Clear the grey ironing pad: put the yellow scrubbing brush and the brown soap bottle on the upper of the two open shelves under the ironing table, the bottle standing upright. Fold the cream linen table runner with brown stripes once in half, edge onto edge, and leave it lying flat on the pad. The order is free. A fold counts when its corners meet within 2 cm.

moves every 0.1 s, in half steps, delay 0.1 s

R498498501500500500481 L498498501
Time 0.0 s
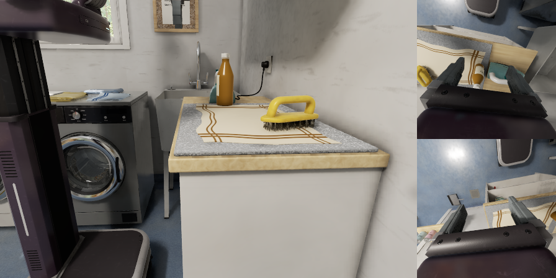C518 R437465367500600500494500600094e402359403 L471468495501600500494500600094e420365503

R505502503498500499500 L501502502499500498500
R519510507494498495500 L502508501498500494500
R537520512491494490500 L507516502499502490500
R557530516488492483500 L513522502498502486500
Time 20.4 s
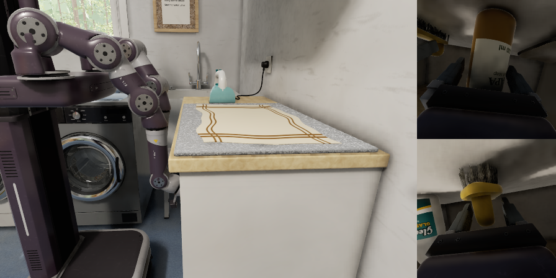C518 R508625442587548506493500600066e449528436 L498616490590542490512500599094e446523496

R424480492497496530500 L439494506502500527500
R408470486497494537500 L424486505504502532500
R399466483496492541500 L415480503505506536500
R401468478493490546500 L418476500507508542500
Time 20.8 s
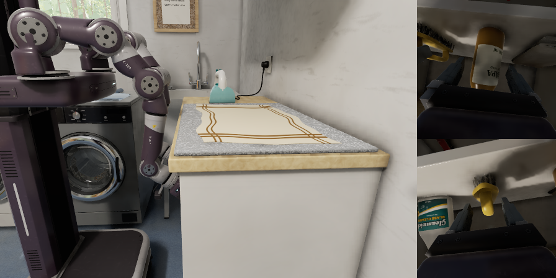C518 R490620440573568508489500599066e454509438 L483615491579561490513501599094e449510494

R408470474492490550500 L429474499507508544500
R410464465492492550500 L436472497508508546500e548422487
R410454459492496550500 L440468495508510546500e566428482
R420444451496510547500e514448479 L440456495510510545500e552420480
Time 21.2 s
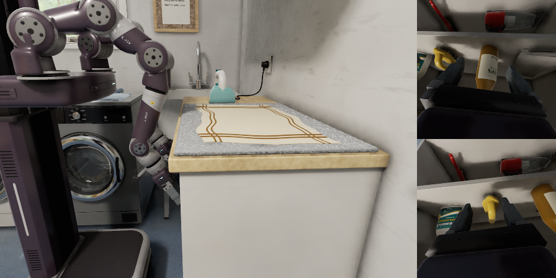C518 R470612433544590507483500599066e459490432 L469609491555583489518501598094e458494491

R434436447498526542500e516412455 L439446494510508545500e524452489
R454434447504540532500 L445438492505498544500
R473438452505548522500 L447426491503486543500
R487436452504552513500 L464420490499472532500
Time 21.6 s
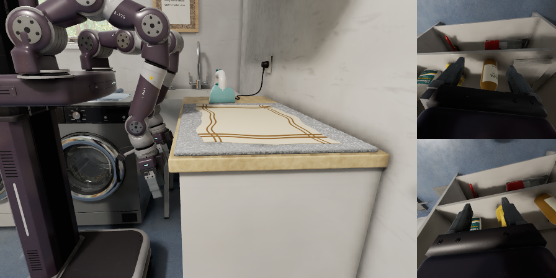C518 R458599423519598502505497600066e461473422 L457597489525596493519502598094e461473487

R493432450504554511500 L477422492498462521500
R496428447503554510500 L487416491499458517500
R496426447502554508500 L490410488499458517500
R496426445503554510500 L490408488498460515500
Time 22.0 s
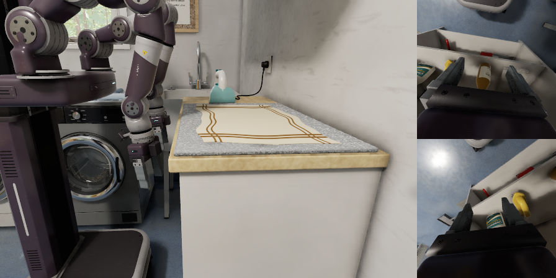C518 R456585412512599500543495590066e458456411 L453580487511599496491505599094e455451486

R496426447503552510500 L491410490500460513500
R495438458502544508500 L494428494502464512500
R496450466500536506500 L496446495503472510500
R499456469499532504500 L499456498504474507500
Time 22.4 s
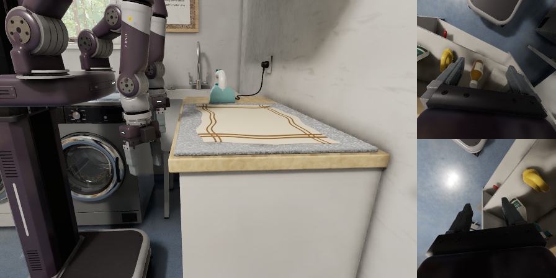C518 R456571402506600499572496570066e451442402 L451563485503600498464503593094e445435487

R499454469502536506500 L501448496502474506500
R498448467502542508500 L502430493499474504500
R499438463502546508500 L508418493499474502500
R503424455501548504500 L517414495501472502500
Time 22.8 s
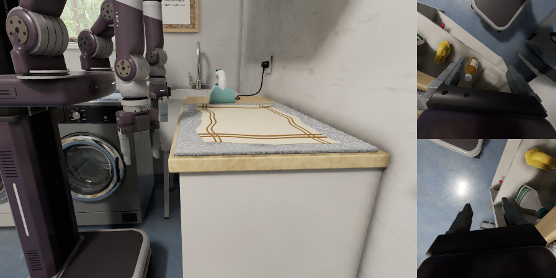C518 R456560395501600500589499546066e443432398 L452550484499600499446500584094e435423490

R510412451501546502500 L533420498500468500500
R521406454498544501500 L554432500499464498500
R540412459498540501500 L571450501499464498500
R565428467498532499500 L587470503499466496500
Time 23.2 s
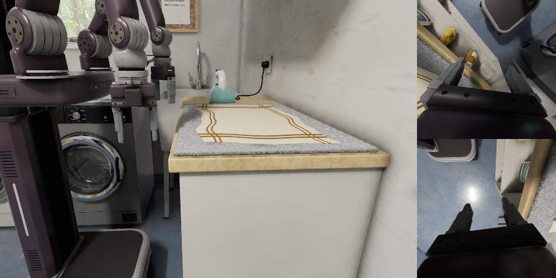C518 R459541385501600500599499514066e431419397 L461534483500600499427501568094e428417495

R587448477498524494500 L594484505498468492500
R603468487497518490500 L596488506498472492500
R611480493496512489500 L596490506498474492500
R611486495496510487500 L594492505497476490500
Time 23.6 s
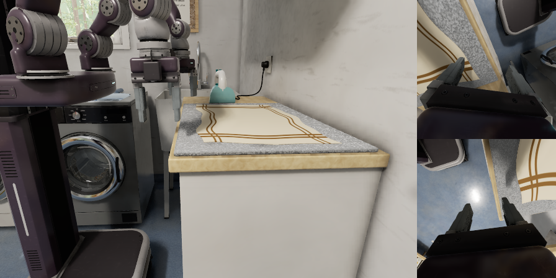C518 R476532381504600499600496498066e433420398 L478531484503600498415504552094e433420496

R610488496496508487500 L592492505497478490500
R610488498496508487500 L594490505498480492500
R610490498498508488500 L594492507498480492500
R613490499500508487500 L594492505498480492500
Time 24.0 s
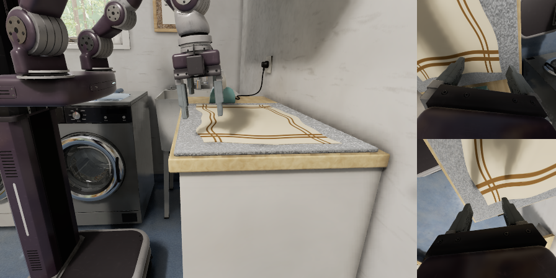C518 R503529379512599496599487490066e446428398 L501528485509600497407509534094e443430498

R608488498500508485500 L587492505498482492500
R598488499498508488500 L577494506498484492500
R581490498499508490500 L560494505498486492500
R558494499500506492500 L543496504498490494500
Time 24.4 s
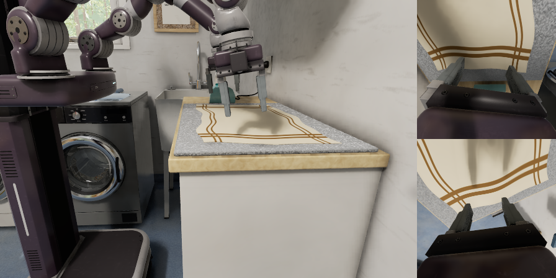C518 R523527379518598495597481485066e453436398 L517527486512599497403513523094e449437498

R535496500 L526496503
R515496502499500496500 L509498503
R503496503499500496500 L501498502501500498500
R499498502
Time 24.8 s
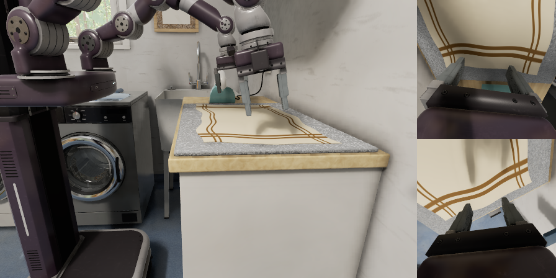C518 R532527378521598494596478482066e457442398 L524527486515599497403515518094e452442498

hold
hold
hold
L499500502
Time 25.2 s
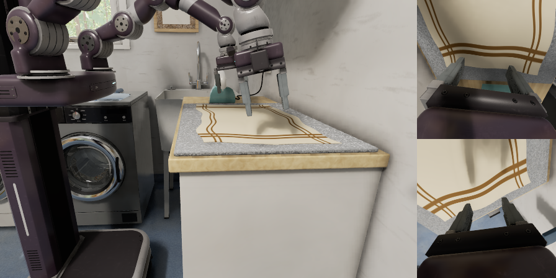C518 R532527378522597494596477482066e457442398 L524527486515599497403515518094e452442498

hold
L497498503
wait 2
R502508501501500502500 L501510502498500501472
R504522501501502504500 L503524503499502502500
R509542501504502507500 L506540506501504504500
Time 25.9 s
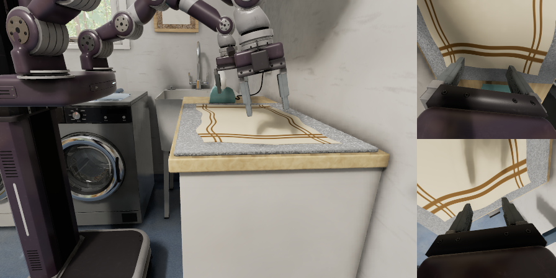C518 R532527378522597494596477482066e458443398 L524528487515599497403516518086e453443498

R511552503505502509500 L506548506502502506500
R507546502502502508500 L503544503502502506500
R501530502502500506500 L499530502501502504500
R496512501501500502500 L496512501501500502500
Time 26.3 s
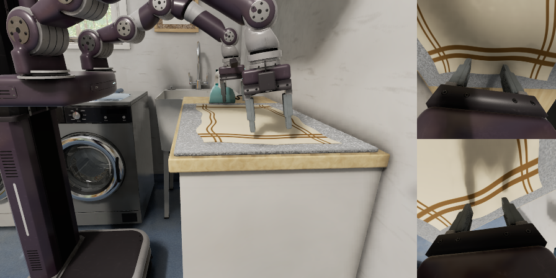C518 R535538378516599497597484480066e463453397 L526537487511599498403511520066e457451498

hold
L496498501
hold
hold
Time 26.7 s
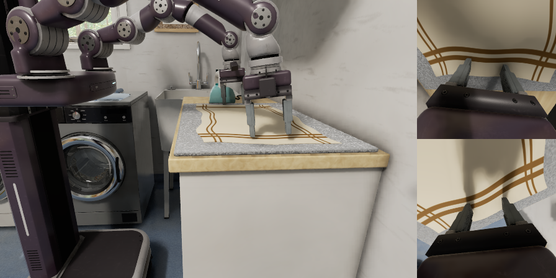C518 R534540378515599497597485480066e464455396 L526539487510599498403510520066e458452498

hold
R497498503
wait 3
R497498503 L499500502
R497502503 L499504502
R499506502 L496506501
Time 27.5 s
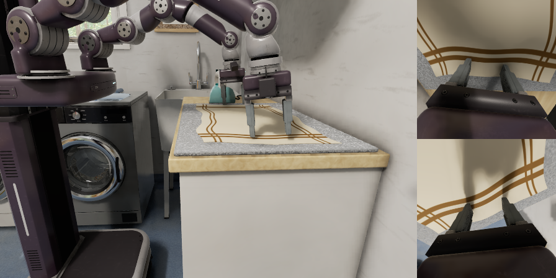C518 R534540379515599497597485480066e464455397 L526539487510599498403510520066e458452498

R498506501 L498508501
R498506501 L498508501
R500508500 L498508501
R492508500501500502500 L492510500
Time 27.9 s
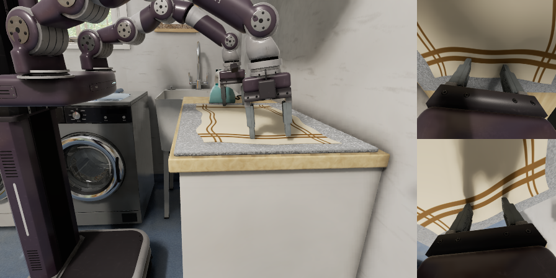C518 R534541379515599497597485480066e464456397 L526540487510599498403510520066e458453498

R477508499 L481510500499500502500
R461510497501500504500 L466510500499500504500
R451512498500500508500 L456510499501500504500
R449512499502500512500 L451510498502500506500
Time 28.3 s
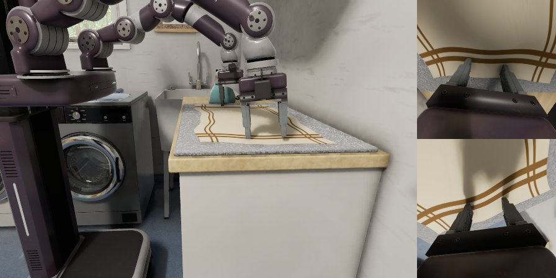C518 R531541378513599497597487479065e463453396 L523541487508600498402508520066e457451497

R451512498502500514500 L449510499501500510500
R457512496502500514500 L453510498501500510500
R464510499502500514500 L460508498501500510500
R475508499503500510500 L468508499
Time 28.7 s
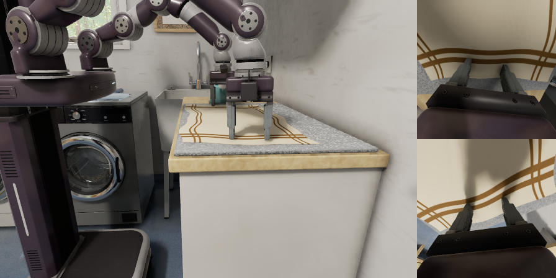C518 R522542378503600499598496479066e461451395 L514541487502600499402502521066e455446497

R485506500
hold
L494506500501500504500
hold
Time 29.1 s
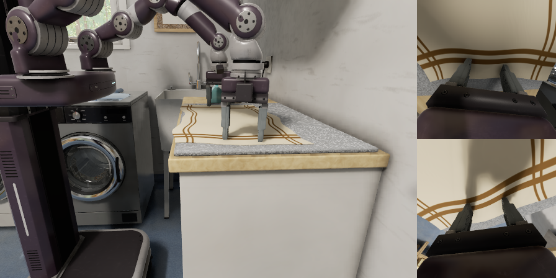C518 R519542378500600500598500479066e461450395 L510541486501600500402501521066e454444496

hold
L494506502499500502500
hold
hold
